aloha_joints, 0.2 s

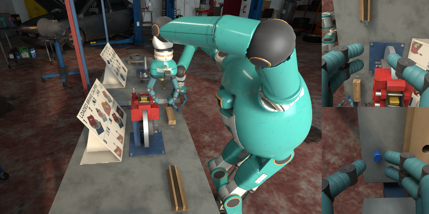R joints 84 104 -92 140 75 -59 58, 305 -341 46, 0 1 -100, 100 3 0, 23, tips 0 -21 146, 12 19 146, -12 20 147. L joints 155 68 -110 101 -52 86 54, 460 169 363, 1 0 -100, 100 1 1, 30, tips 0 24 145, 12 -23 147, -12 -23 147. Torso joints 417. Base. Camera 525 795 686, -8 -87 -49, -100 9 -1
[2.699, 1.194, -1.927, 1.757, -0.914, 1.506, 0.946, 0.24, 0.000, 0.024, 0.145, 0.012, -0.023, 0.147, -0.012, -0.023, 0.147, 1.473, 1.810, -1.599, 2.435, 1.311, -1.028, 1.007, 0.19, 0.000, -0.021, 0.146, 0.012, 0.019, 0.146, -0.012, 0.020, 0.147, 0.417, 0.000, 0.000, 0.000]

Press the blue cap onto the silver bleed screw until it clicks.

[2.696, 1.194, -1.928, 1.757, -0.914, 1.503, 0.945, 0.24, 0.000, 0.024, 0.145, 0.012, -0.023, 0.147, -0.012, -0.023, 0.147, 1.515, 1.762, -1.704, 2.411, 1.243, -0.998, 1.049, 0.12, 0.000, -0.017, 0.144, 0.012, 0.017, 0.146, -0.012, 0.016, 0.146, 0.418, 0.000, 0.000, 0.000]
